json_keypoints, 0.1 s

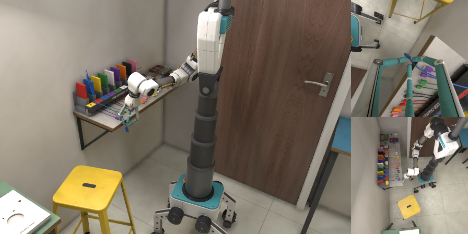R 437 60 812, 27 -5 -96, 94 -19 28, 16, tips 0 -14 200, 13 7 200, -12 7 200. Base. Camera -278 1327 1737, 27 -81 -52, -94 -34 4
{"arm": {"points": [404.0, 66.5, 927.4, 419.8, 63.6, 807.1, 453.7, 56.7, 817.1], "thumb": [0.0, -14.5, 199.9], "index": [12.5, 7.2, 199.6], "middle": [-12.4, 7.2, 199.6]}, "base": [0.0, 0.0, 0.000]}

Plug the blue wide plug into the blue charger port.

{"arm": {"points": [394.6, 70.2, 913.0, 430.0, 63.1, 798.1, 449.5, 59.1, 806.3], "thumb": [0.0, -9.5, 197.9], "index": [7.1, 3.7, 197.6], "middle": [-6.9, 3.7, 197.6]}, "base": [0.0, 0.1, 0.000]}
